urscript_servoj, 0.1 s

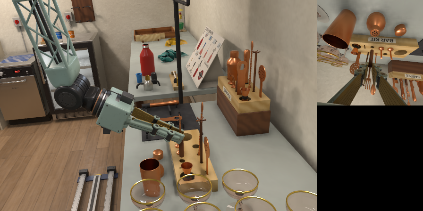R joints -19 27 141 -108 55 -13, 682 -60 147, 59 -63 -50, 73 69 0, 14. Torso joints 32. Camera 123 -583 613, 62 66 -43, 69 -71 -8
servoj([-0.3260, 0.4736, 2.4625, -1.8808, 0.9686, -0.2211])
rq_move(234)
set_torso([0.032])

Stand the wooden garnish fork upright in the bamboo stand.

servoj([-0.3230, 0.4852, 2.4646, -1.8890, 0.9655, -0.2097])
rq_move(255)
